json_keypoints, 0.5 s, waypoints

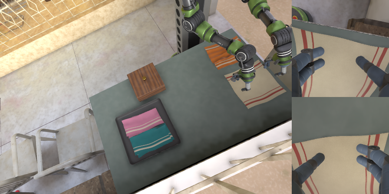R 590 -87 64, -1 0 -100, -100 7 1, 57, tips 0 -37 145, 12 37 147, -12 37 147. L 600 119 68, -1 0 -100, 100 7 -1, 56, tips 0 37 145, 12 -37 147, -12 -36 146. Base. Camera 864 -617 1081, -43 -1 -90, 40 89 -20
{"right": {"points": [591.2, -86.3, 184.4, 628.5, -89.5, 64.1, 551.8, -84.0, 64.7], "thumb": [0.0, -37.4, 145.5], "index": [11.5, 36.6, 146.6], "middle": [-11.5, 36.7, 146.7]}, "left": {"points": [601.6, 119.3, 187.9, 638.1, 122.0, 67.5, 562.5, 116.6, 68.3], "thumb": [0.0, 36.8, 145.0], "index": [11.5, -36.7, 146.5], "middle": [-11.5, -35.6, 146.2]}, "base": [0.0, 0.0, 0.000]}

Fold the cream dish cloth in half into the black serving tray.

{"right": {"points": [604.1, -86.4, 134.2, 642.0, -89.5, 14.0, 565.2, -84.1, 14.3], "thumb": [0.0, -37.6, 145.5], "index": [11.5, 36.4, 146.6], "middle": [-11.5, 36.5, 146.7]}, "left": {"points": [613.8, 119.0, 134.6, 651.4, 121.6, 14.5, 575.7, 116.2, 14.6], "thumb": [0.0, 37.1, 145.0], "index": [11.5, -36.3, 146.5], "middle": [-11.5, -35.5, 146.2]}, "base": [-0.2, -0.1, 0.000]}
